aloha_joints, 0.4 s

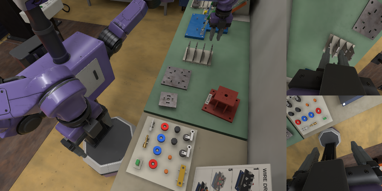R joints 170 33 43 104 6 -113 80, 389 -169 332, 0 0 -100, 0 -100 0, 94. L joints 155 57 14 64 -21 -110 -40, 482 593 201, 0 -1 -100, -88 -48 1, 26. Torso joints 701. Base. Camera 626 -225 767, -37 45 -81, 83 55 -7
[2.703, 0.998, 0.239, 1.120, -0.370, -1.923, -0.698, 0.28, 2.961, 0.580, 0.758, 1.808, 0.103, -1.965, 1.401, 1.00, 0.701, 0.000, 0.000, 0.000]

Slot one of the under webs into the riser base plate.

[2.546, 1.127, 0.298, 1.002, -0.518, -1.804, -1.141, 0.28, 2.961, 0.581, 0.758, 1.808, 0.102, -1.966, 1.401, 1.00, 0.701, 0.000, 0.000, 0.000]
